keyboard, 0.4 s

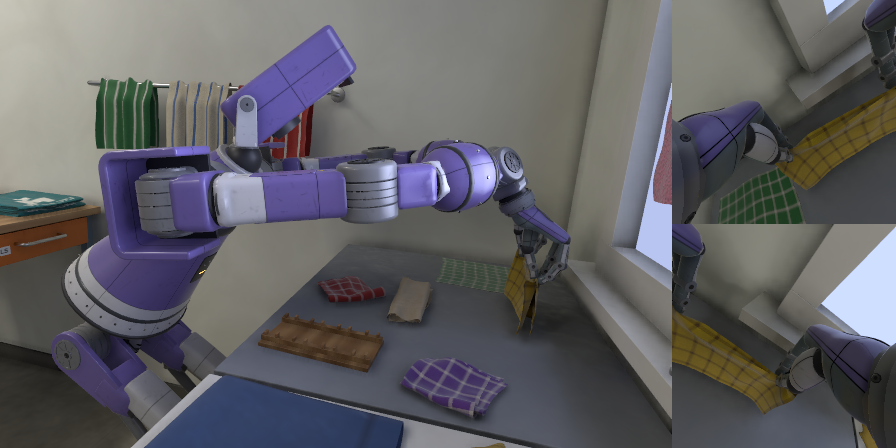R 408 248 796, 0 100 0, 96 0 -28, 0, tips 14 40 124, 20 52 126, 5 51 125, -13 47 122. L 459 248 971, 0 100 0, -96 0 28, 0, tips 15 -41 126, 20 -53 126, 5 -51 126, -12 -47 122. Base. Camera 1157, 1 21 98, 100 -6 0

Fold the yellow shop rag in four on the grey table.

R> a6 f1 w1 L> a5 f1 w1
